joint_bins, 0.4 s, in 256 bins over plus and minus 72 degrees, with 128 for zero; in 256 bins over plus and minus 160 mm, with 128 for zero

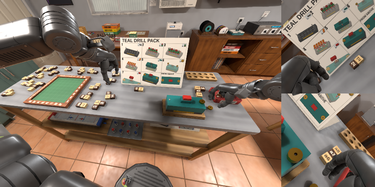R joints 126 57 -124 108 88 -42 23, 525 -232 34, 0 0 -100, 87 49 0, 36, tips 15 21 124, 24 72 125, 7 72 125, -10 40 66, -22 39 60. L joints 150 67 -116 127 88 -77 58, 420 261 171, 0 0 -100, -100 0 0, 39, tips 15 -9 124, 15 -84 125, 7 -43 74, -10 -40 66, -22 -39 60. Torso joints 214. Base. Head 18 40. Camera 133 26 419, 64 24 -73, 31 -95 -4

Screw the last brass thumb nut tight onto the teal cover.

127 128 129 128 128 128 127 96 128 128 128 128 128 128 128 128 128 128 128 128 128 128 128 128 128 128 128 128 128 128 104 128 128 128 128 128 128 128 128 128 128 128 128 128 128 128 128 128 128 128 128 128
